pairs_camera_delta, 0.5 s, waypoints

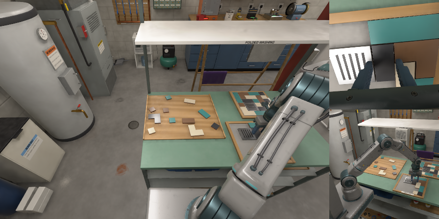R 545 131 824, 0 69 72, 100 -1 1, 43. Base. Camera 717, 0 -69 -72

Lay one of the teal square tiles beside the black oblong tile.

position x=-5 y=-12 z=-10 rotation rx=+0.0 ry=-0.2 rz=-0.2 grip=+5 | base forward=+0 left=+0 turn_left=+0.0
